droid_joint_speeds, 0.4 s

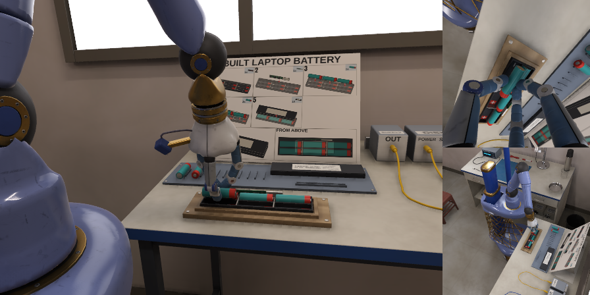R joints 10 18 -25 138 49 21 -80, 373 -162 45, 24 2 -97, 97 3 24, 10, tips 0 -24 147, 6 5 146, -6 5 146. Torso joints 477. Base. Camera -195 -334 315, 91 27 -31, 26 -96 -5

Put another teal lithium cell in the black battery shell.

[0.01, 0.03, 0.02, -0.01, 0.01, -0.01, -0.04, 1.00, 0.000, 0.000, 0.000, 0.000, 0.000, 0.000, 0.000, 0.000, 0.000, 0.000, 0.000, 0.000, 0.000]
